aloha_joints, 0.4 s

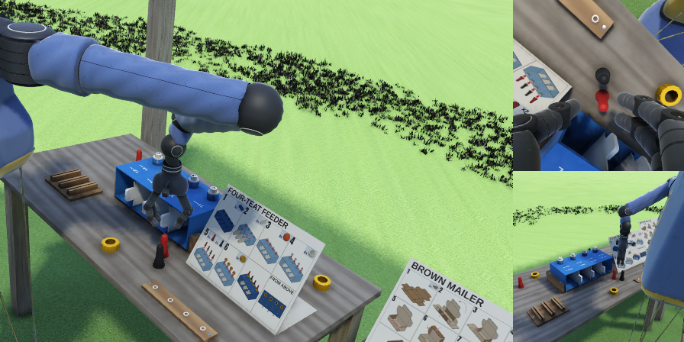R joints 93 86 -125 133 -66 -21 32, 389 -492 159, 1 0 -100, -19 98 0, 48, tips 0 -36 177, 15 35 178, -15 35 178. Torso joints 884. Base. Camera -1003 -1114 1093, 88 22 -43, 31 -94 14
[1.628, 1.499, -2.180, 2.323, -1.143, -0.372, 0.553, 0.32, 0.000, -0.036, 0.177, 0.015, 0.035, 0.178, -0.015, 0.035, 0.178, 0.884, 0.000, 0.000, 0.000]

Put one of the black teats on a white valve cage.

[1.546, 1.508, -2.217, 2.304, -1.037, -0.437, 0.487, 0.32, 0.000, -0.036, 0.177, 0.015, 0.035, 0.178, -0.015, 0.035, 0.178, 0.884, 0.000, 0.000, 0.000]
